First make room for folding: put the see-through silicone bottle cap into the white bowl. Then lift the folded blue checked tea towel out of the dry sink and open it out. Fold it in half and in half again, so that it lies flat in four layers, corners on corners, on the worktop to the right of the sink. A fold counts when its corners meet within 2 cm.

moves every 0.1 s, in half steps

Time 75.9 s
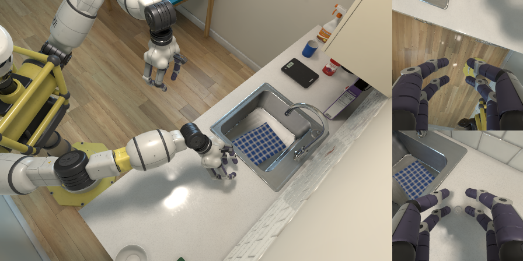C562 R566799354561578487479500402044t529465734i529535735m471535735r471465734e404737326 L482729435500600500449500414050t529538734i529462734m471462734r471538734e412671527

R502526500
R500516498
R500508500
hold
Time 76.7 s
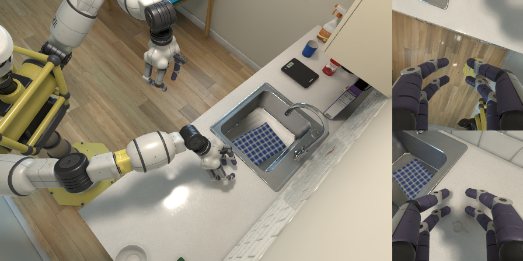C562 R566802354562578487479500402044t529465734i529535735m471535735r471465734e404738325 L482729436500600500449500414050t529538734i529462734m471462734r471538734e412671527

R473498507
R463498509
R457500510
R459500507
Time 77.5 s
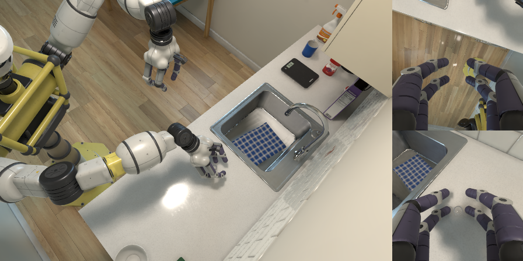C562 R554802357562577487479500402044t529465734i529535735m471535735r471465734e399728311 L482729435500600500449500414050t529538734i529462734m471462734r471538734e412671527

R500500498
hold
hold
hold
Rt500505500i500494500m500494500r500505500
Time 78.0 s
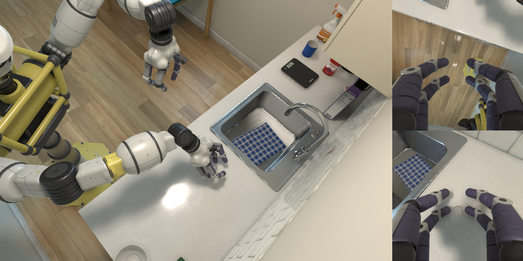C562 R554802357561578487479500402044t529465734i529535735m471535735r471465734e399728312 L482729435500600500449500414050t529538734i529462734m471462734r471538734e412671527

hold
Rt500505500i500494500m500494500r500505500
Rt500505500i500494500m500494500r500505500
Rt500505500i500494500m500494500r500505500
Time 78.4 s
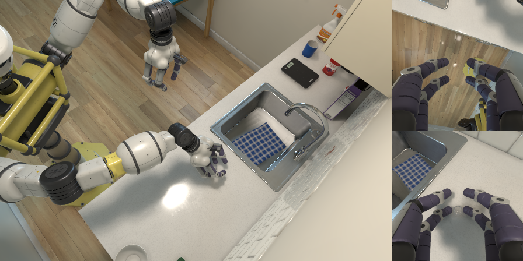C562 R554802357561578487479500402030t529472734i529528735m471528735r471471734e399728312 L482729435500600500449500414050t529538734i529462734m471462734r471538734e412671527

Rt500505500i500494500m500494500r500505500
Rt500505500i500494500m500494500r500505500
Rt500505500i500494500m500499499r500500499
Rt500505500i500494500m500500499r500499500
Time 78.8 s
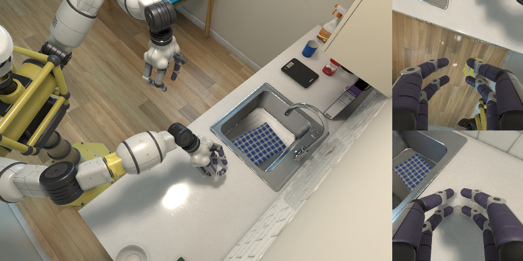C562 R554802357561578487479500402016t529479734i529520735m471524736r471474735e399728312 L482729435500600500449500414050t529538734i529462734m471462734r471538734e412671527

Rt500505500i500494499
Rt500504500i500494500
Rt500505500i500495500r500501500
Rt500504500i500495500
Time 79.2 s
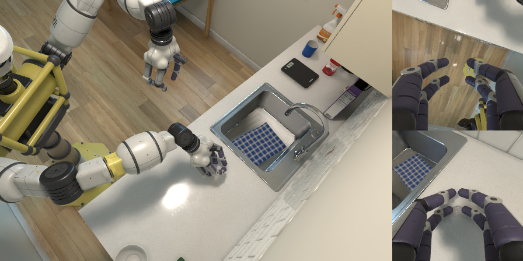C562 R554802357561578487479500402003t529485734i529514735m471525735r471473735e399728312 L482729435500600500449500414050t529538734i529462734m471462734r471538734e412671527

Rt500504500i500495500
Rt500504500
Rt500501500i500497499m500497499r500504499
Rt500501498i500496497m500495498r500505498
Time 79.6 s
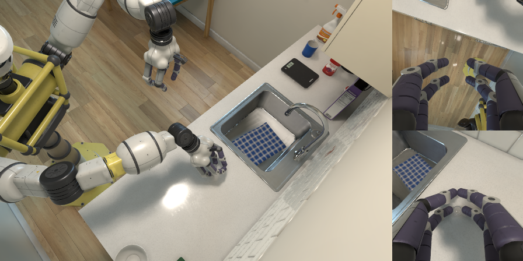C562 R554802357561578487479500402000t529488735i529511735m471525735r471473735e399728312 L482729435500600500449500414050t529538734i529462734m471462734r471538734e412671527

hold
Rt500503499i500495498m500494499r500506499
Ri500496499
hold
Rt500503499
Rr500505498
hold
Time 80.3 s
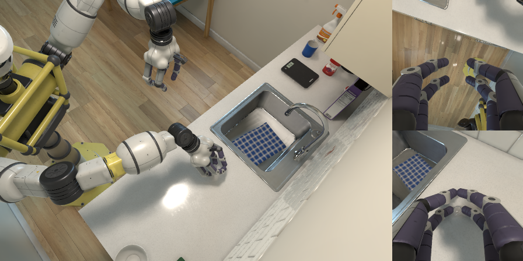C562 R554802357561578487479500402000t529488734i529510734m471523735r471475735e399728312 L482729435500600500449500414050t529538734i529462734m471462734r471538734e412671527

hold
hold
Rt500502499
hold
hold
hold
Ri500496498
hold
hold
Ri500497499
Rt500502499
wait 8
Rt500501499
hold
hold
hold
hold
hold
hold
R500496500
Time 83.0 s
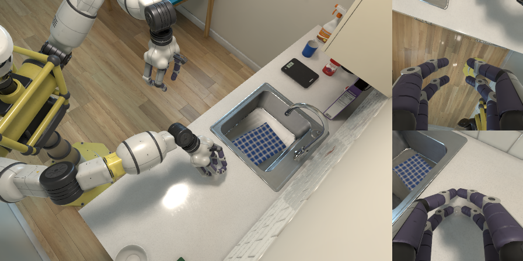C562 R554802357561578487479500402000t529487734i529510734m471523735r471476734e399728312 L482729435500600500449500414050t529538734i529462734m471462734r471538734e412671527

R500490500
R500478500
R500464500
R500452500
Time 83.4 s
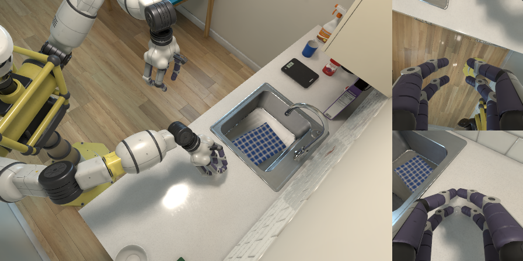C562 R554798357562578487479500402000t529487734i529510734m471523735r471476734e399726312 L482729435500600500449500414050t529538734i529462734m471462734r471538734e412671527

R500442502
R500440500e493474516
R500446500
R500460500t500502500
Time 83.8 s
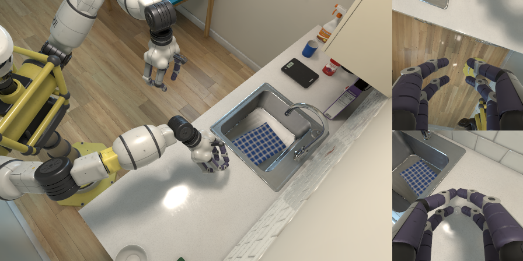C562 R554786357561578487479500402000t529487734i529510734m471523735r471476734e398722314 L482729436500600500449500414050t529538734i529462734m471462734r471538734e412671527

R500472502
R500486502
Rt500502499
hold
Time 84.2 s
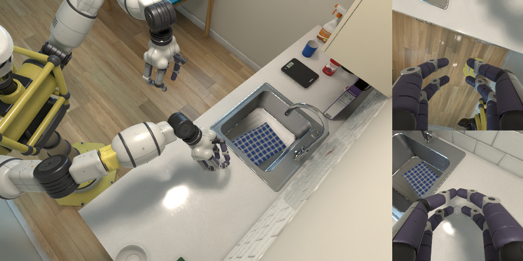C562 R554782357561578487479500402000t529487734i529510734m471523735r471476734e397720315 L482729436500600500449500414050t529538734i529462734m471462734r471538734e412671527

hold
Rt500502499
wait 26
Ri500498499
hold
Rt500501499
hold
hold
hold
Ri500497499
hold
Rt500502500
hold
hold
Rt500502499
hold
hold
hold
hold
hold
hold
hold
hold
hold
hold
hold
R495500493500502500500 L506504499
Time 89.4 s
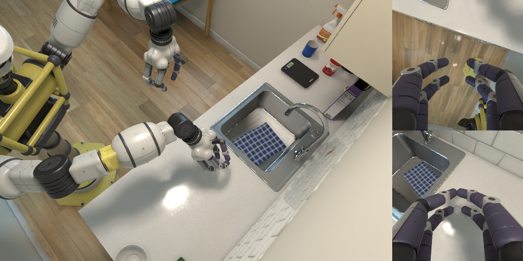C562 R554782357561578487479500402000t529487734i529510734m471523735r471476734e397720315 L482729435500600500449500414050t529538734i529462734m471462734r471538734e412671527

R487500484500504500500 L514508498500498498500
R477498474500506500500 L524512496497498496500e517516505
R467498463500510500500 L533516494497498492500e528526509
R456496449500514502500 L546524494496498491500
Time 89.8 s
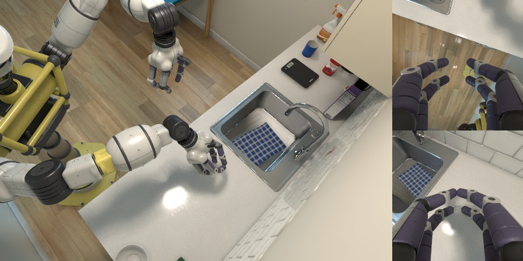C562 R549782350561577483473500404000t529487734i529510734m471523735r471476734e394716309 L488732434504600498450500414050t529538734i529462734m471462734r471538734e416674528

R449500440500516502500 L553530490496496491500
R440498427500520502500 L563534487496494489500
R433498421501520504500 L571538487494494487500
R431496419501522506500 L573540487493494485500e516514497
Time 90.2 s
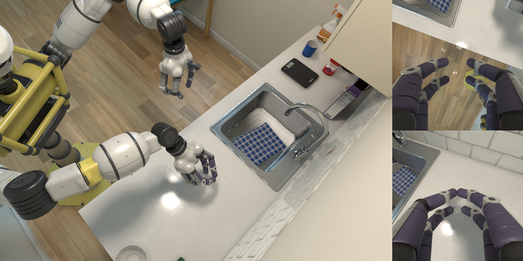C562 R535782335559577475460500408000t529487734i529510734m471523735r471476734e387708296 L502740432511599495453501412050t529538734i529462734m471462734r471538734e421679527

R430498417501522506500 L573538487493494485500e512512498
R431496419501524504500e461466454 L571536487493496485500e514514498
R432498417501524504500e460468458 L573538489493496483500
R431498419501524506500e462472460 L573540487495494483500
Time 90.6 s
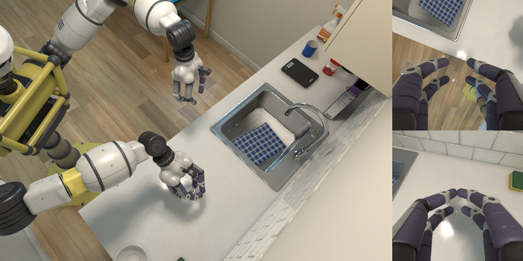C562 R520781318554577466446501416000t529487734i529510734m471523735r471476734e378701285 L518748429520598492457502410050t529538734i529462734m471462734r471538734e425683525

R430498417501524506500e462476460 L573540487495494483500
R432498417501524506500 L572536485493494483500
R430498417499524504500 L573540489493494483500
R433498419499524504500 L573540487493496485500e529538503
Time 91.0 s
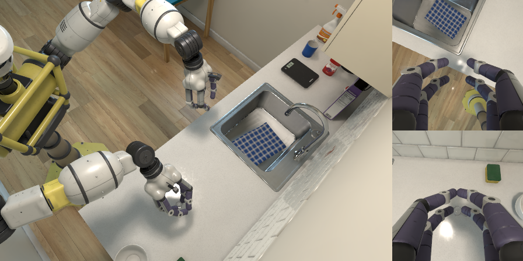C562 R505781300548577459433502425000t529487734i529510734m471523735r471476734e368696274 L534756426530595490461502408050t529538734i529462734m471462734r471538734e429687522

R433498419499524504500 L571538485495496485500e533544502
R432498417499524506500 L573540487495494483500e526534497
R432498417501524504500 L575540487493494483500e519526493
R430498417501524504500 L573538487493494483500e519524491
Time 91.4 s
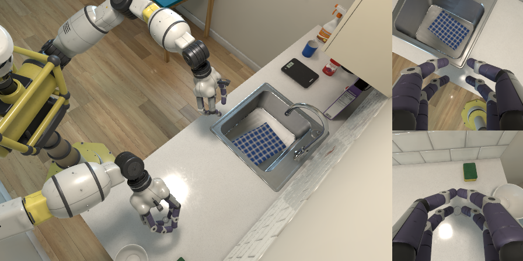C562 R491781283541578452422502437000t529487734i529510734m471523735r471476734e359693265 L549764423539591487465502406050t529538734i529462734m471462734r471538734e436695520

R430498417501524504500 L573540487493494483500e518524489
R435496418499524504500e467516449 L573540487493494483500e518524487
R430498415499524504500e468524445 L573540487495496483500e520528484
R432500415499524504500e464512456 L574538485495496483500e519528482
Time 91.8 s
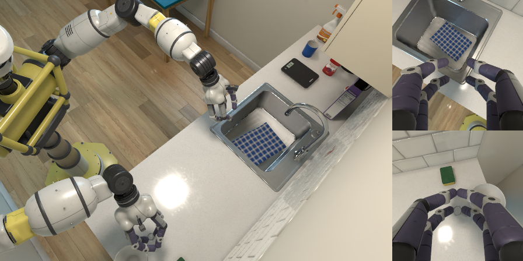C562 R476781265532578447413502450000t529487734i529510734m471523735r471476734e349695254 L565772420548587485469501405050t529538734i529462734m471462734r471538734e440702516

R433498419499524504500e461502466 L571538485493494485500e524540486
R438496426499522504500e467510465 L567534488493494485500e527546491
R447498432501520504500e474528456 L561534491495496485500
R455500443501518504500e480526465 L551528491496496487500
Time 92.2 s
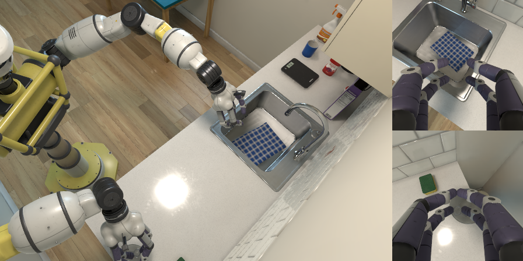C562 R463780250524579444407501463000t529487734i529510734m471523735r471476734e340697244 L579780417555582484472500404050t529538734i529462734m471462734r471538734e446710511

R461500452498516502500e484516478 L541522493496496489500
R474498468 L528512495
R484498478498506502500 L518510499499500494500
hold
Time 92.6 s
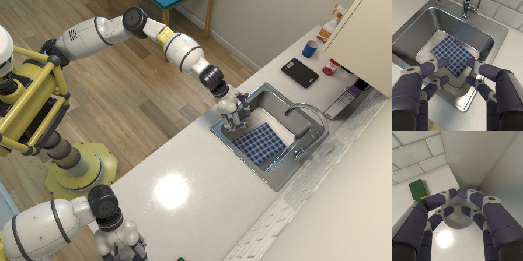C562 R457780244520579442405501468000t529487734i529510734m471523735r471476734e336700240 L585782416559579484473500404050t529538734i529462734m471462734r471538734e447714509

L502500500
R500498502498502500500
R500500500
hold
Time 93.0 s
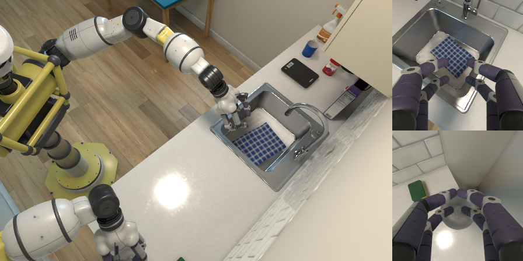C562 R457780244519579441405500469000t529487734i529510734m471523735r471476734e337700240 L585782416559579484473500404050t529538734i529462734m471462734r471538734e447714509

hold
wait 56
R500508500
R500520498
R500536498
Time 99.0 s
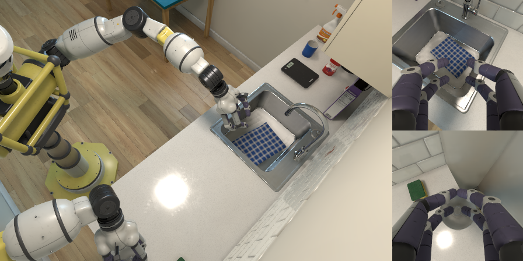C562 R457781244519579441405500469000t529487734i529510734m471523735r471476734e337701240 L585782416559579484473500404050t529538734i529462734m471462734r471538734e447714509

R500546498
R498548498
R498546500
R500538500e506508497
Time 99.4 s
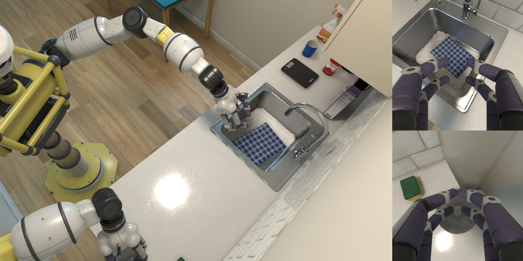C562 R457791243519579441405500470000t529487734i529510734m471523735r471476734e339704238 L585782416559579484473500404050t529538734i529462734m471462734r471538734e447714509

R500532500
R500522500
R498520500i500498499
Rt500497500i500503499m500499499r500502499 L502502498
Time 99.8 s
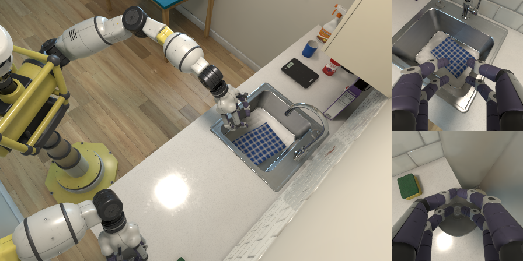C562 R457794244519579442405501470000t529487734i529510734m471521735r471476734e339705238 L585782416559579484473500404050t529538734i529462734m471462734r471538734e447714509

Rt500489500i500512500m500503499r500499499
Rt500485501i500518501m500506500r500497500
Rm500507500r500496500
Rt500495500m500508501r500495501
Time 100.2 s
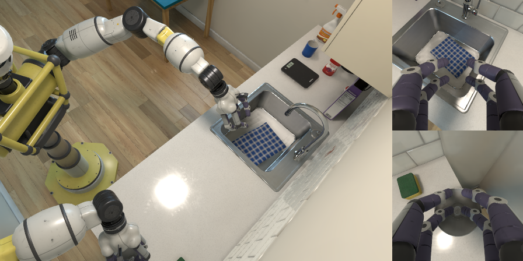C562 R457795244519580443405501470027t529473735i529526735m471521734r471477734e339705238 L585782416559579484473500404050t529538734i529462734m471462734r471538734e447714509

Rm500509501r500494501
Rm500510502r500493502
Rm500511502r500492502
Rt500501500i500499499m500512502r500491501
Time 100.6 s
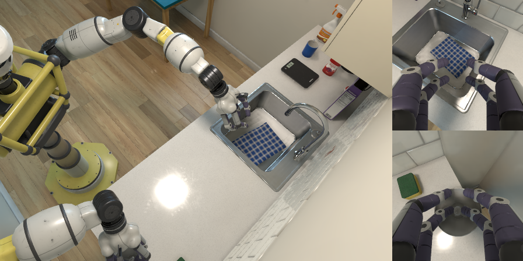C562 R457795244519580443405501470030t529472734i529528735m471522733r471477734e339705238 L585782416559579484473500404050t529538734i529462734m471462734r471538734e447714509

Rm500513502r500490501
Rm500514502r500489502
Rm500515502r500488502
Rm500516502r500487502
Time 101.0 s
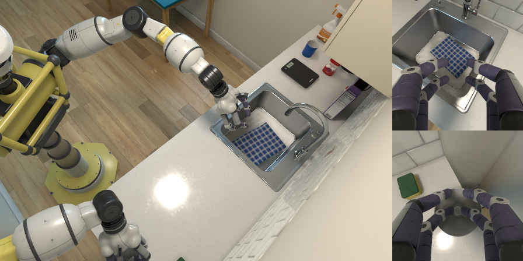C562 R457795244519580443405501470028t529473734i529527734m471522733r471477733e339705238 L585782416559579484473500404050t529538734i529462734m471462734r471538734e447714509

Rm500517503r500486502
Rm500518503r500485503
Rm500518504r500484503
Rm500519504r500483504
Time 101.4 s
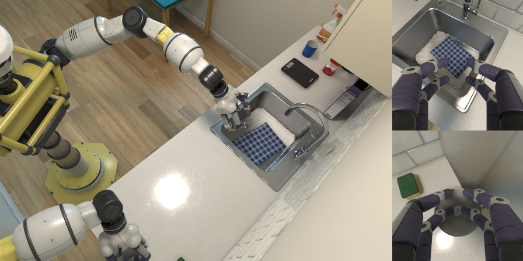C562 R457795244519580443405501469028t529473734i529527734m471523733r471478733e339705238 L585782416559579484473500404050t529538734i529462734m471462734r471538734e447714509

Rm500520504r500482504
Rm500521504r500481504
Rm500522504r500481504
Rr500480504
Rm500523504r500479504
Rm500524505r500478504 Lt500502500i500497500m500497500r500503500
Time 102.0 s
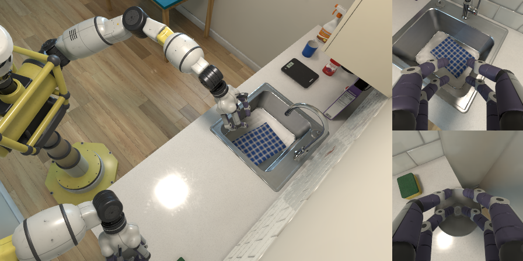C562 R457795244519580443405501469028t529473734i529527734m471523733r471477734e339705238 L585782416559579484473500404050t529538734i529462734m471462734r471538734e447714509

R498516498m500525505
R498512498r500477504 Lt500502500i500498500m500498500r500502500
R498508498m500526504r500476504
R498504498m500526504r500475504
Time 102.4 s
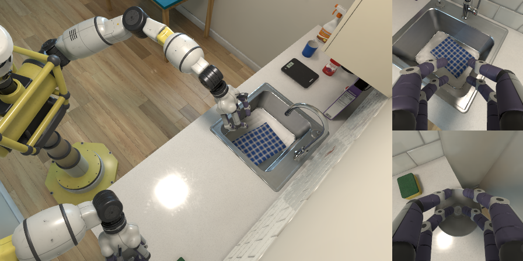C562 R457794244519580443405501469028t529473734i529527734m471525735r471476734e339705238 L585782416559579484473500404055t529540734i529460734m471460734r471540734e447714509

R498500498m500526504r500475504
R498498498
R498498500r500476504
R498500500
